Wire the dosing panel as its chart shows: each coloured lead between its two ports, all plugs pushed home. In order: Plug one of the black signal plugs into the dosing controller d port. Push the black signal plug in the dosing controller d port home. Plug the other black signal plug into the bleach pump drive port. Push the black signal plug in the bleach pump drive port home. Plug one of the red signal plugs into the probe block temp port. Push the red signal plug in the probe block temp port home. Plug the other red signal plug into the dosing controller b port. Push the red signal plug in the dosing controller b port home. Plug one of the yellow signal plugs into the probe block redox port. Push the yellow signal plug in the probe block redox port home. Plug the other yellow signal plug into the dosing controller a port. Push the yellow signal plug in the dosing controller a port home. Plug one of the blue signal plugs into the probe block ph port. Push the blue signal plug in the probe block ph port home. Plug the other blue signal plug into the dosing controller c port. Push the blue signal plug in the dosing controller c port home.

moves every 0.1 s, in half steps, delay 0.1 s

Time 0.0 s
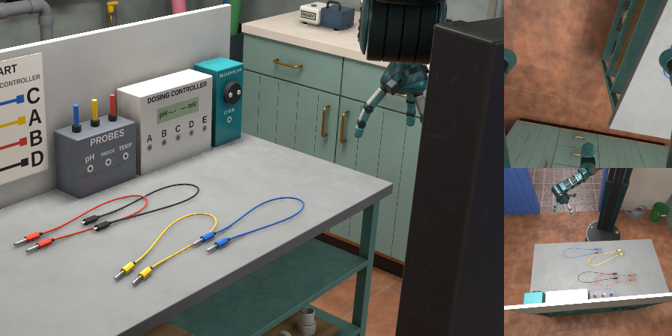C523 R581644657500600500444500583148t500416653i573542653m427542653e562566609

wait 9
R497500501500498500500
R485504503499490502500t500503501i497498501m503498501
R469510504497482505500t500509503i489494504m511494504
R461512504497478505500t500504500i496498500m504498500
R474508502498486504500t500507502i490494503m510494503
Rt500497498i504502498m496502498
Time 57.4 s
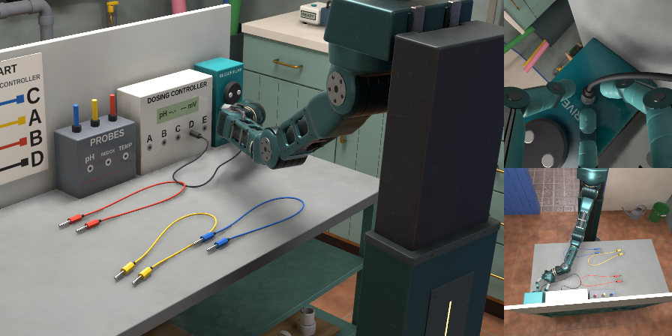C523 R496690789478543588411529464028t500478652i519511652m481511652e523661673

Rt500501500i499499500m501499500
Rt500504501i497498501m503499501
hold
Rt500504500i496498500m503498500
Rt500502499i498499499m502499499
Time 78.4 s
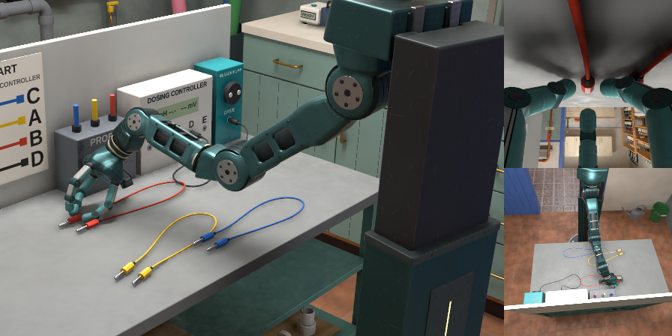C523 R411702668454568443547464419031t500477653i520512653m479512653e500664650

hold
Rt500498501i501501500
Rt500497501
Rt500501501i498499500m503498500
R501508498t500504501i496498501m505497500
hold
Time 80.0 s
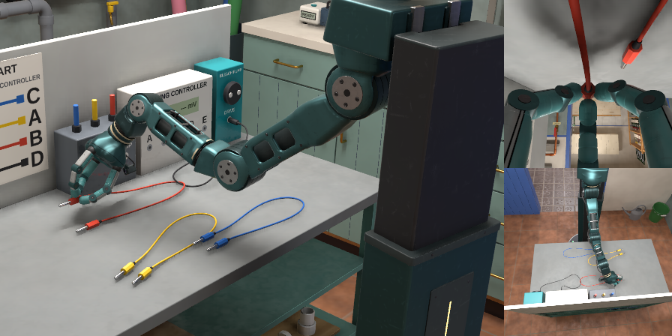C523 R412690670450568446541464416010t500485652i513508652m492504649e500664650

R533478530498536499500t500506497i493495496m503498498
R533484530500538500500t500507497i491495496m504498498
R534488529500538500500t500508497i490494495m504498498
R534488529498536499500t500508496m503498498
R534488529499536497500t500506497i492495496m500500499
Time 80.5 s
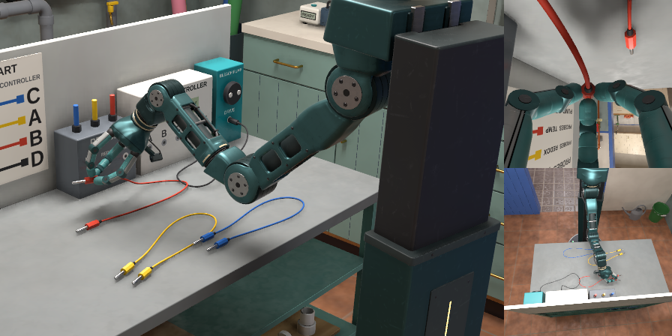C523 R420683678435568466511464407008t500485652i513508652m494503648e506670648

R535490527499538497500t500505497i493495496m498501501
R533490526501538498500
R533490526500536500500t500506497i492495495m500500501
R532492528500536500500i493495496m499500500
R534494529500538500500t500503499i497498499m497502502
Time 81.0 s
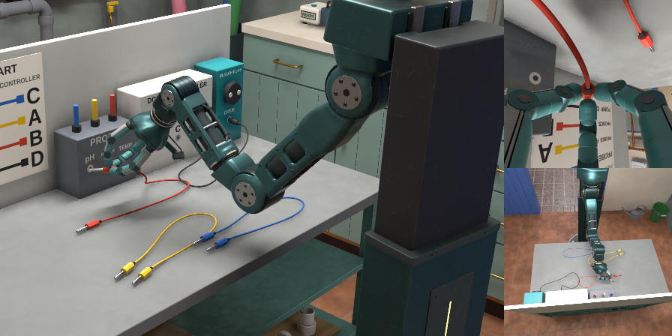C523 R429680686428568488480463409009t500485651i513508651m493504648e509674645

R532496528500538500500
R532498528501538498500
R531498529501536498500t500504498i495496497m500500499
R531498529500538500500t500503499i496497498m499500500
R531498529500538500500i496497498
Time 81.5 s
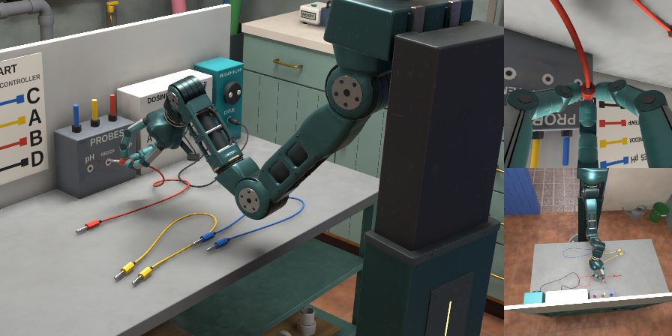C523 R438679695428568513451464421011t500485652i514508652m491505650e511676643

R530500527500538500500i497497499
R530502527500538500500i497497498
R527506529500536500500
R514516537500536500500t500504498i496496498m501500500
R501526543500532500500
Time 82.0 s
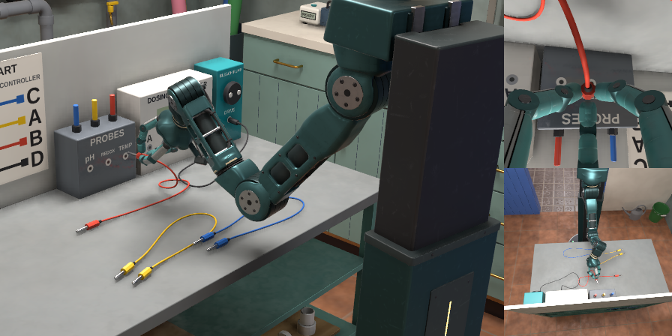C523 R446679703436568537427463442012t500485652i514508652m490506650e511676642

R489532540501522498500
R483530530500510500500
R488520516502504501500i495496498
Ri496496498
Ri496496498
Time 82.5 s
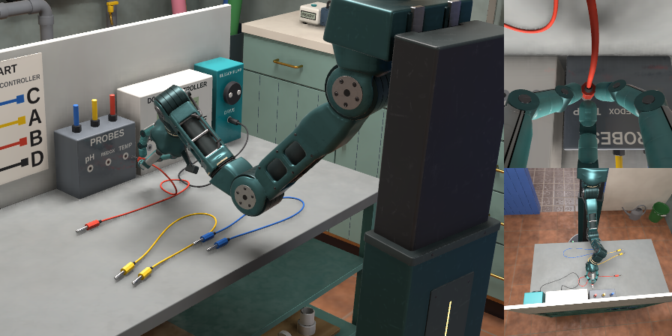C523 R444686711443568547419463455011t500485652i514508652m491505650e509674644

Ri496496498
Ri496496498
R497500501
R491504506500496500500
R485506512i496496498
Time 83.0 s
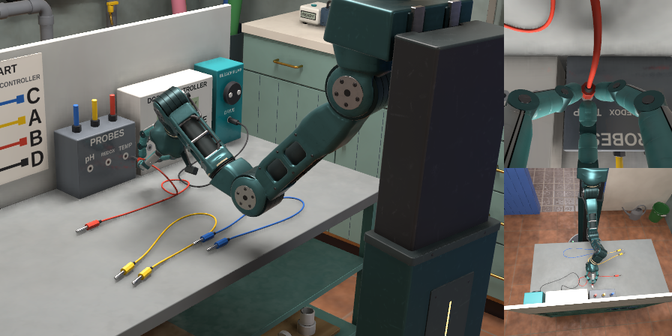C523 R443686711443567547419463455011t500485652i514508652m491505650e509674644

R485504516500496500500i496496498
R483500515i496496498
R484500514i495496497
R486500510i495496497
R490498508i496496497
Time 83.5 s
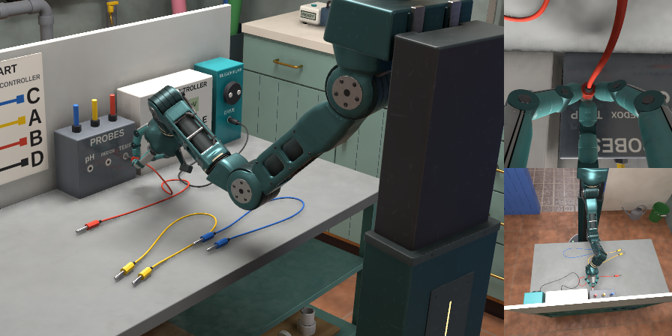C523 R439687715442568546420463453011t500485652i514508652m491505650e507672646

R494500506i496496498
R496500502i496496498
R496500502i496496498
R495500504t500504499i496496498
R495500504i496496498
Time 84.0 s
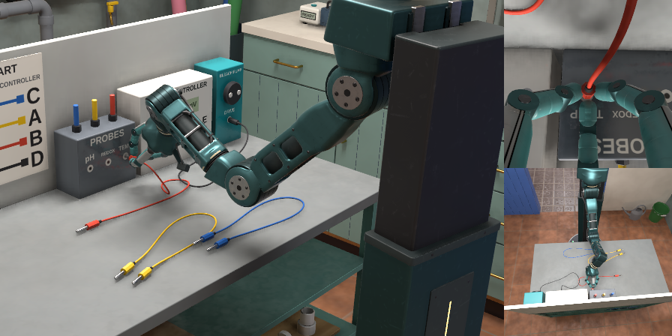C523 R438687716442568546420463453011t500485652i514508652m491505650e506670647

Rt500505498i494495497m501499499
R496500502t500506497i493494496m502499498
Rt500507497i492494495m503498498
Rt500507497i491493495m504498498
Rt500506498i493494496
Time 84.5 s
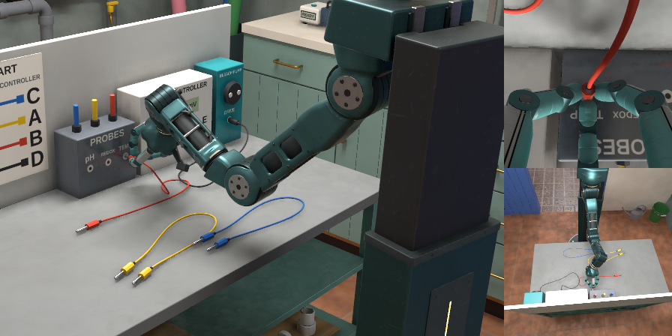C523 R438687716442568546420463453009t500486652i513508652m493504648e505670647

R500500500t500502499i498498499m499500500
R501500498t500499500i501500500m497502501
R502500497i501501500m496502501
R503500495501500503500t500498500i501501500m496502501
R507504493506502506500t500498500i502501500m497502501
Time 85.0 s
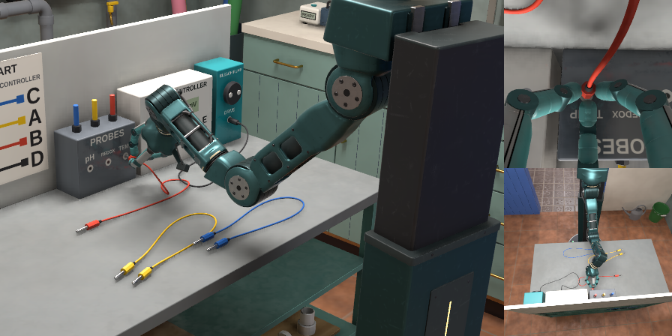C523 R438687716442567546420463453012t500484652i515509652m492505648e506670647

R511510490510502511500
R512514489512502515500t500494500i505503500m493504502
R514516490514504519500t500494500i505503500m491505502
R513514491513504518500t500495500m491505502
R510512492510502514500m494503502
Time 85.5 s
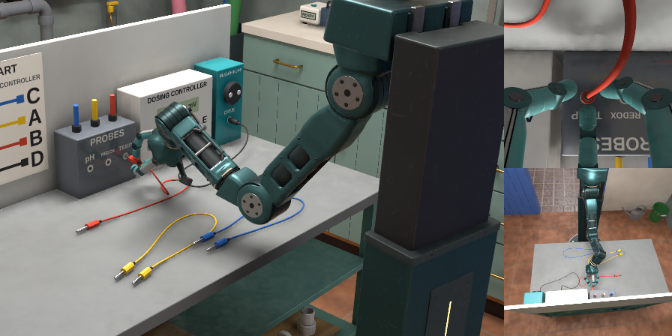C523 R441690714436555553423459451027t500477652i520511652m484509650e512677641

R506506494t500499500
Rm498501501
hold
R500502500500500500500t500502500i498499500m502499500
Rt500504500i496498500m504498500
R500500500t500504500
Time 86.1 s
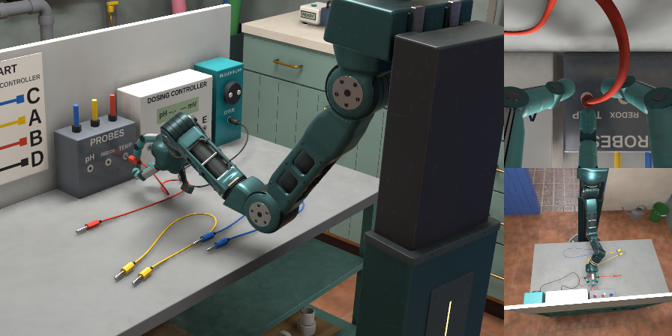C523 R441691713434551555425457450031t500476652i521512652m479512652e516681638

Rt500504500i496498500m504498500
Rt500504500i496498500m504498500
Rt500504500i496498500m500500501
Rt500504500i496497500m499500500
Rt500504500i496497500
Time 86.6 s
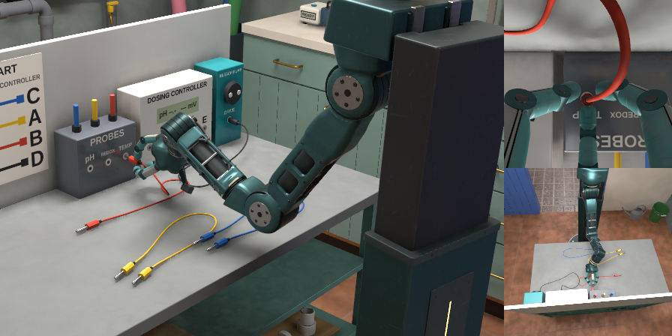C523 R442691713434550555425457450020t500483652i515509653m483510653e516681638

Rt500504500i495497500
Rt500504501i495497500
Rt500504501i495497500
Rt500505500i495497500
Rt500506500i495497500
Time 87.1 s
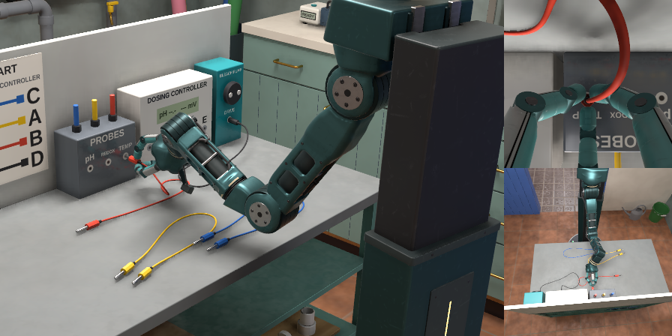C523 R442691713434550555425457450011t500489653i509505653m482510653e516681638

Rt500503498i496498497m504498498
Rt500508495i490494493m511494495
Rt500512493i484491489m517490492
Rt500513494i484491490m517490492
R498502503t500510495i487493492m514492494
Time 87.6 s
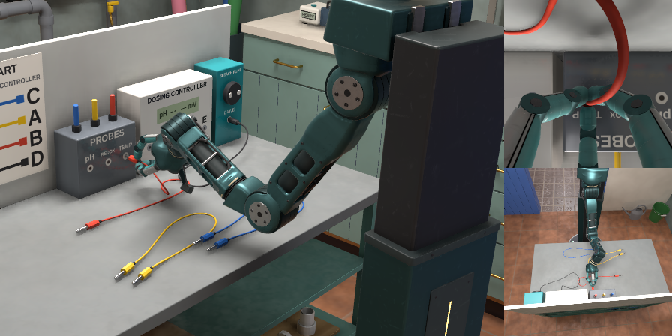C523 R441691713434550555425457450006t500493652i506503652m483510652e516681638

R493504507
R489502510t500510495i487492492
R488504511t500512494i485491490m516491492
R488504511t500513493i483490489m518490491
R488504511i483490488
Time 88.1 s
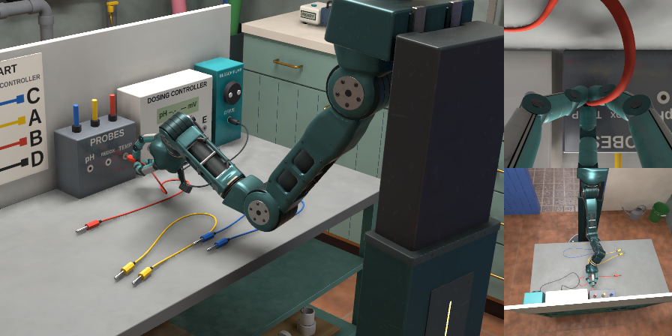C523 R440691714434550556425457450006t500493652i506503653m483510652e515680639

R486504510
R484504514
R480504516
R479504518
R481504514
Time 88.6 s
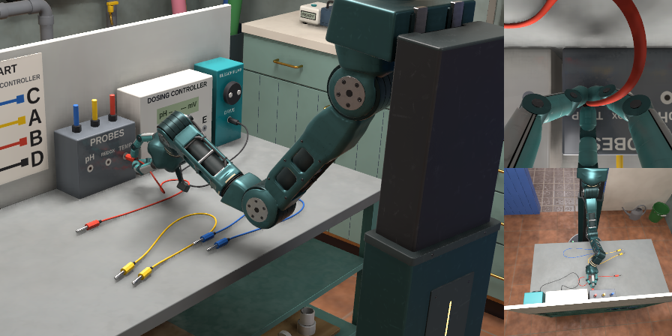C523 R439690715434550556425457450005t500493652i506503652m484509652e514679640

R484504514
R485504512
hold
hold
R491502506i483490489
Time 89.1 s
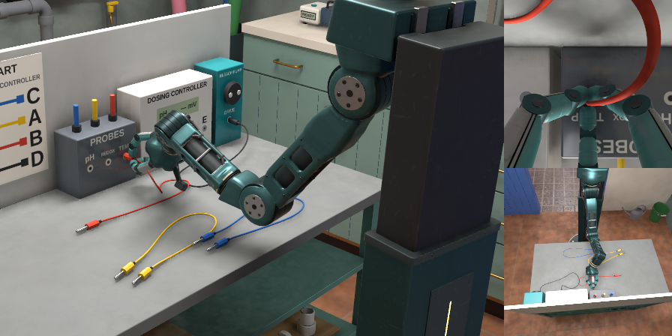C523 R438690716434550556425457450005t500493652i506503652m484509652e513678641

R496500502t500509495i488493492m515491494
R497498501t500497499i501501498m506496498
R498496499t500495500i505503500m506497500
R501494498t500489500i510506500m501500500
R505488496t500483500i516509500m494504500
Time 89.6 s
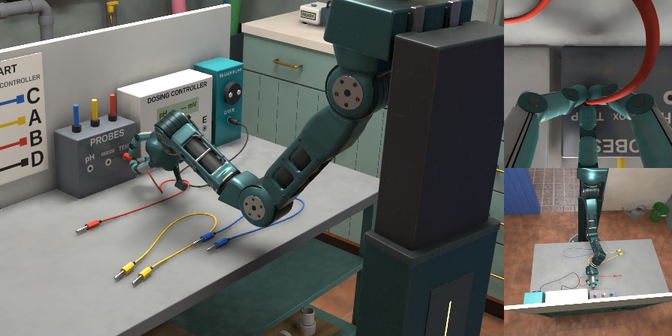C523 R438690716434550556425457450007t500491652i507504652m484509652e513678641

R511472490t500487499i512507500m492505499
R517454485t500499500i502501500m498501500
R520442472500492496500t500501500i501500500m498501500
R521442464502482494500
R510462462502472489500
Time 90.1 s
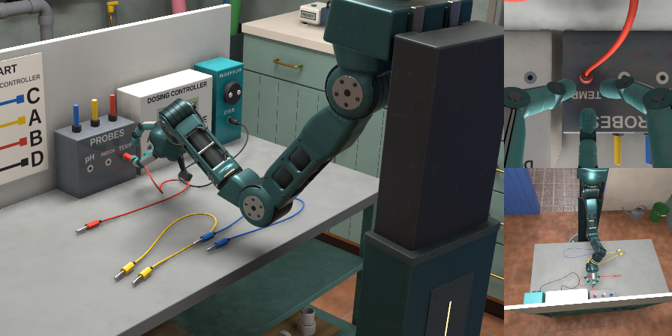C523 R441682713433551554426458448029t500478652i520511652m480511652e513678640

R498484466501466487500
R489498469501464484500
R485504471501464487500
R483508470501464487500
R485510467501464487500
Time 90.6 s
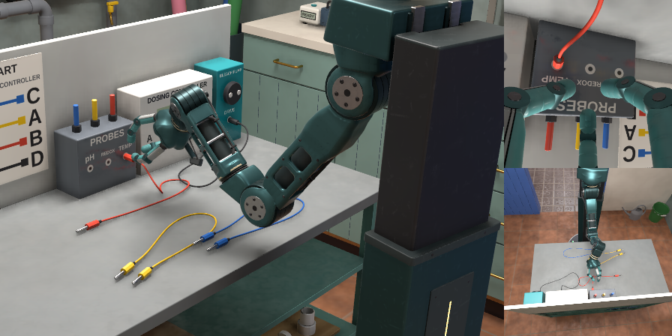C523 R440677703427559535439466428031t500477652i521512652m479512652e514678641

R484510466500464486500
R484510466500464486500
R484512466501464487500
R484514466500464488500
R482514465499464487500
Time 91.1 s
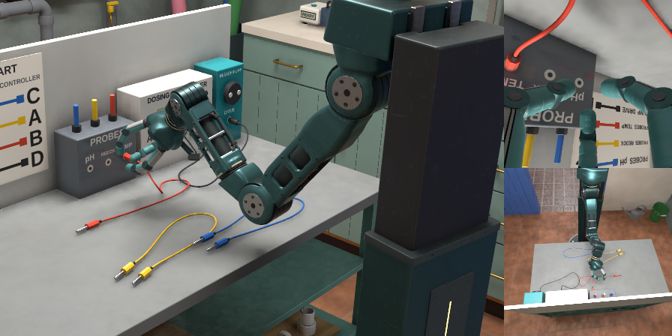C523 R436680694427568511461473412031t500477652i521512652m479512652e513678642

R482514465500464486500
R481514467501464487500
R483514468501464487500
R483514468500464488500
R483514468500464488500
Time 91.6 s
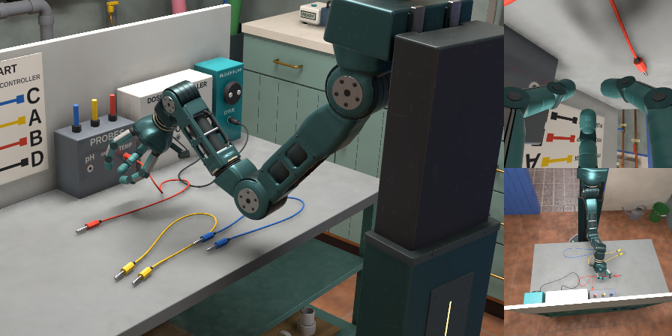C523 R432684684436576489488477403031t500477652i521512652m479512652e510675643

R483516468500464488500
R481516467501464487500
R482514465501464487500
R482514465500464488500
R485514467500466488500
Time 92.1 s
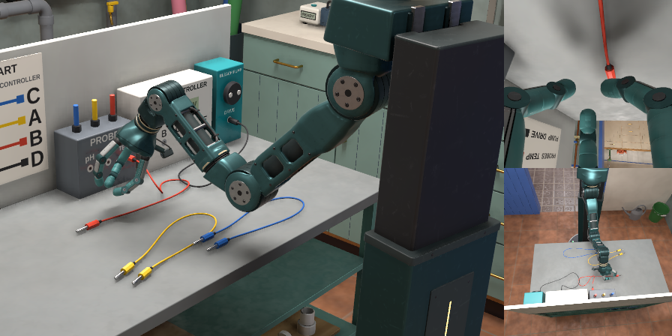C523 R427688675452583471518477404031t500477652i521512652m479512652e505671644

R486514470502468489500
R487510475501474491500
R490508482500480496500
R495502490499490497500
hold
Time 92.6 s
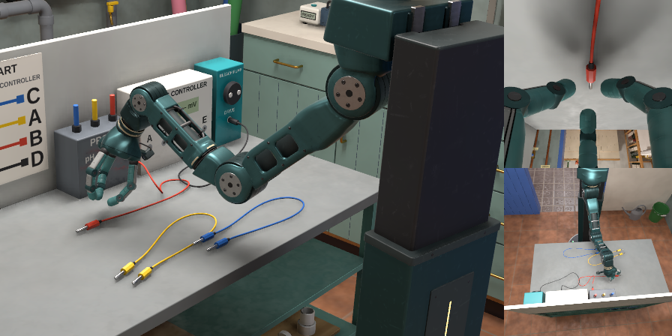C523 R424692668468587461540475412031t500477652i521512652m479512652e500667644

hold
hold
R499506497495500504500
R497512493489502510500
R495520492484504514500
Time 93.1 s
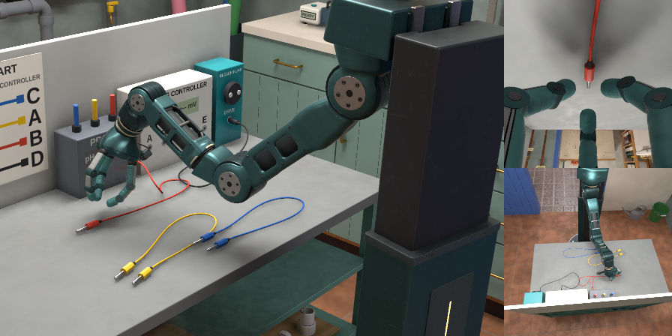C523 R424692667469586460541474413031t500477652i521512652m479512652e500667645

R495522490480504516500
R496524488479502518500
R493524488479502518500
R495530490484502514500
R495532490489502510500
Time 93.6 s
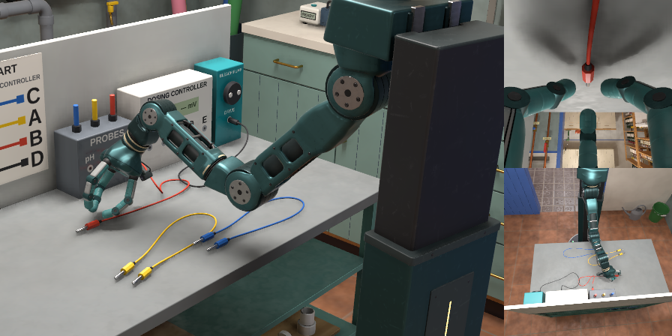C523 R422697664456573448543466416031t500477652i521512652m479512652e506672645

R495530492
R496524495
R499514497
R501510498t500498501
Ri501500501
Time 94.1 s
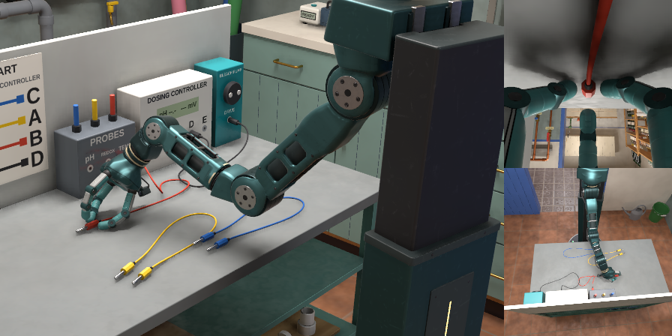C523 R421703662452568445544464418030t500478651i520512652m479512652e509674644

Rt500497501
Rt500500501i499500501m502499500
Rt500506501i495497501m507496500
Rt500502501i499499500m502499500
Rt500503499i494497498m506496498
R501506498498500499500t500506497i490494495m511494495
Rt500508497i488493495m513493494
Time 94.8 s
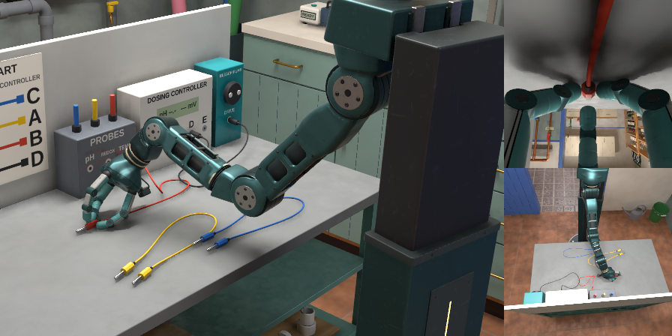C523 R421703662452568445544464418020t500483651i516509652m483510652e509674644

R501498498
R501476498
R499448502t500505498i493496497m499500501
R504420509501508498500t500503499i496498498m495503503
R510408518501516498500t500502499i498498499m494503503
